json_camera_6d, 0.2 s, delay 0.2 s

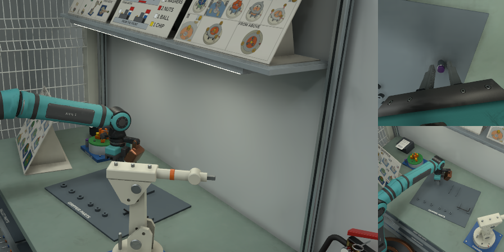R -285 184 1738, -5 94 33, 43 -27 86, 30. Base. Camera 797, 4 -94 -33
{"arm": {"position": [-0.285, 0.184, 1.738], "rotation": [-0.900, -0.183, 0.396, 0.433, -0.274, 0.858], "gripper": 0.030}, "base": [0.000, 0.000, 0.000]}

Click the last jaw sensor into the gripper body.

{"arm": {"position": [-0.285, 0.184, 1.739], "rotation": [-0.900, -0.183, 0.396, 0.433, -0.274, 0.859], "gripper": 0.000}, "base": [0.000, 0.000, 0.000]}
